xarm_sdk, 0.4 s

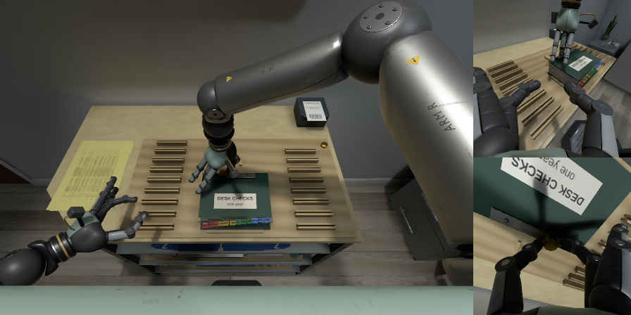R 494 47 111, 0 1 -100, -53 85 1, 28, tips 0 -24 145, 23 95 136, 0 22 146, -23 95 135. L 348 263 172, 66 -69 -30, -72 -69 0, 38, tips 0 29 144, 23 -101 130, 0 -27 147, -23 -102 129. Base. Head 0 55. Camera 126 3 722, 57 0 -82, 0 -100 0
right.set_servo_cartesian([493.7, 47.2, 110.6, 179.6, 0.2, -148.2])
right.set_gripper_position(188)
right.move_thumb(0.0, -24.0, 145.1)
right.move_index(23.0, 94.6, 136.0)
right.move_middle(0.0, 21.6, 146.4)
right.move_ring(-23.0, 95.5, 135.3)
left.set_servo_cartesian([347.7, 262.6, 171.7, 179.6, -72.7, -45.9])
left.set_gripper_position(254)
left.move_thumb(0.0, 28.8, 144.4)
left.move_index(23.0, -101.4, 130.4)
left.move_middle(0.0, -26.6, 146.8)
left.move_ring(-23.0, -102.5, 129.3)
base.move(0.0, 0.0, 0.0)
head.move(0.0, 55.0)

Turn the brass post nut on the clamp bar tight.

right.set_servo_cartesian([493.5, 46.4, 111.2, 179.9, 0.3, -96.0])
right.set_gripper_position(190)
right.move_thumb(0.0, -24.0, 145.2)
right.move_index(23.0, 99.5, 131.3)
right.move_middle(0.0, 22.0, 146.3)
right.move_ring(-23.0, 101.8, 129.4)
left.set_servo_cartesian([347.9, 262.8, 172.0, 179.7, -72.7, -46.0])
left.set_gripper_position(253)
left.move_thumb(0.0, 29.1, 144.4)
left.move_index(23.0, -103.3, 129.2)
left.move_middle(0.0, -26.5, 146.9)
left.move_ring(-23.0, -102.0, 129.6)
